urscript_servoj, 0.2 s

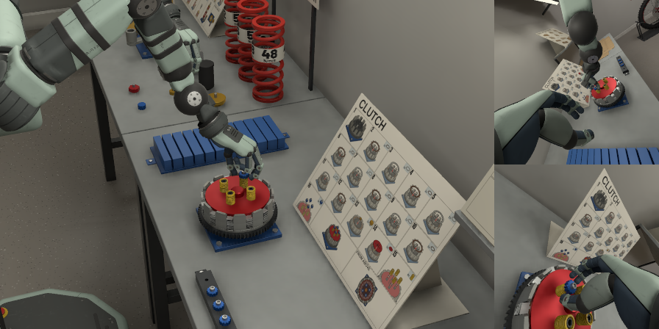R joints 127 1 20 112 45 13 43, 517 -215 119, 4 -4 -100, 80 -60 5, 28, tips 12 19 105, 20 60 105, 5 59 105, -8 34 56. L joints 139 28 30 117 -6 -11 -54, 458 31 253, -5 -26 -96, -51 84 -20, 29, tips 13 -18 105, 20 -60 105, 5 -60 106, -8 -34 55. Torso joints 698. Base. Camera 95 -1469 1054, 27 78 -57, 94 -33 -1
servoj([2.2222, 0.0149, 0.3556, 1.9604, 0.7818, 0.2335, 0.7551]) # right
rq_move(167) # right
set_thumb([0.012, 0.019, 0.105]) # right
set_index([0.020, 0.060, 0.105]) # right
set_middle([0.005, 0.059, 0.105]) # right
set_ring([-0.008, 0.034, 0.056]) # right
servoj([2.4296, 0.4904, 0.5224, 2.0366, -0.1006, -0.1976, -0.9395]) # left
rq_move(163) # left
set_thumb([0.013, -0.018, 0.105]) # left
set_index([0.020, -0.060, 0.105]) # left
set_middle([0.005, -0.060, 0.106]) # left
set_ring([-0.008, -0.034, 0.055]) # left
set_torso([0.698])
set_base([0.000, 0.000, 0.0000])

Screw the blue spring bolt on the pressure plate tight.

servoj([2.2676, 0.1186, 0.2798, 2.0399, 0.5589, 0.4065, 0.3916]) # right
set_ring([-0.008, 0.034, 0.055]) # right
set_base([0.000, 0.000, 0.0001])
